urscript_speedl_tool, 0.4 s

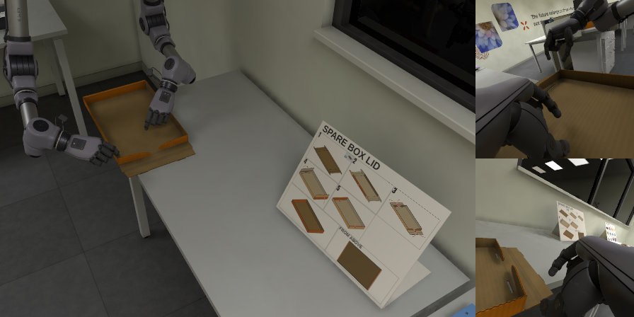R -408 970 1120, 48 84 24, 86 -39 -34, 21, tips 15 21 124, 23 72 125, 5 44 75, -11 40 66, -27 38 60. L -315 1006 1345, -36 93 -11, 7 15 99, 21, tips 15 -21 125, 23 -71 126, 5 -43 75, -11 -40 67, -27 -38 60. Camera 1786, 0 66 75, 100 0 0

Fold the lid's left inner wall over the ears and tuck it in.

speedl(in_tool([-0.079, 0.054, 0.087, -0.20, 0.10, -0.10]), a=5) # right
rq_move(198) # right
set_thumb([0.000, 0.000, 0.000]) # right
set_index([0.000, 0.000, 0.000]) # right
set_middle([0.000, 0.000, 0.000]) # right
set_ring([0.000, 0.000, 0.000]) # right
set_little([0.000, 0.000, 0.000]) # right
speedl(in_tool([-0.012, 0.006, 0.031, 0.00, 0.00, 0.00]), a=5) # left
rq_move(199) # left
set_thumb([0.000, 0.000, 0.000]) # left
set_index([0.000, 0.000, 0.000]) # left
set_middle([0.000, 0.000, 0.000]) # left
set_ring([0.000, 0.000, 0.000]) # left
set_little([0.000, 0.000, 0.000]) # left
